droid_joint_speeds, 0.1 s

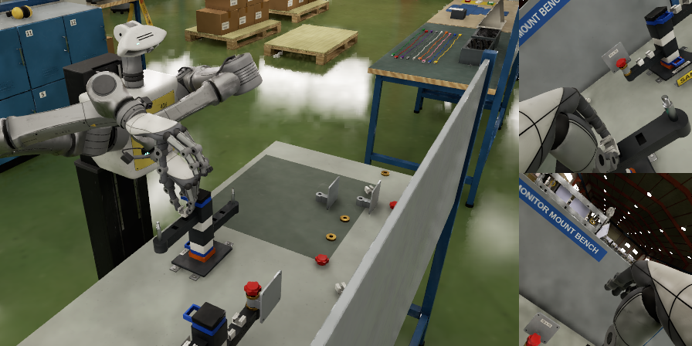R joints 82 106 -54 129 68 -60 57, 586 -408 435, 45 -6 -89, 89 1 45, 104, tips 9 -10 133, 25 112 135, 6 113 135, -11 113 131. L joints 118 6 -81 104 78 -94 126, 448 -262 212, 3 2 -100, -100 -5 -3, 10, tips 15 -31 134, 17 -67 135, 7 -49 67, -11 -47 60. Torso joints 623. Base. Camera 1174 -1085 940, -45 74 -50, 85 52 1

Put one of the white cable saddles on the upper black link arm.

[0.00, 0.00, 0.00, 0.00, 0.00, 0.01, 0.00, 0.00, 0.000, 0.000, 0.000, 0.000, 0.000, 0.000, 0.000, 0.000, 0.000, 0.000, 0.000, 0.000, 0.01, -0.01, -0.01, -0.01, -0.01, -0.01, 0.03, 1.00, 0.000, 0.000, 0.000, 0.000, 0.000, 0.000, 0.000, 0.000, 0.000, 0.000, 0.000, 0.000, -0.001, 0.000, 0.000, 0.00]
